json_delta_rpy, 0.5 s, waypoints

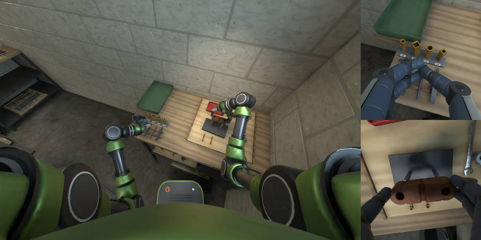R 548 -267 164, 5 -2 -100, -43 -90 0, 90, tips 0 -53 145, 12 51 147, -12 56 146. L 499 220 189, 74 -14 -66, -18 -98 0, 0, tips 0 5 145, 12 -4 146, -12 -4 146. Base. Head 0 58. Camera 103 -1 848, 53 0 -85, 0 -100 0

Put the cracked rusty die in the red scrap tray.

{"right": {"position": {"x": 157.9, "y": -30.8, "z": -66.9}, "rotation": {"roll": 0.3, "pitch": 0.2, "yaw": -13.3}, "grip": 0.59, "thumb": {"thumb_x": 0.0, "thumb_y": 33.1, "thumb_z": -3.7}, "index": {"index_x": 0.0, "index_y": -24.4, "index_z": -1.7}, "middle": {"middle_x": 0.0, "middle_y": -32.0, "middle_z": -2.0}}, "left": {"position": {"x": -0.4, "y": 0.1, "z": 0.2}, "thumb": {"thumb_x": 0.0, "thumb_y": -2.3, "thumb_z": -1.2}, "index": {"index_x": 0.0, "index_y": 0.8, "index_z": -0.5}, "middle": {"middle_x": 0.0, "middle_y": 0.5, "middle_z": 0.2}}, "base": {"forward": -0.2, "left": -0.1, "turn_left": 0.0}}
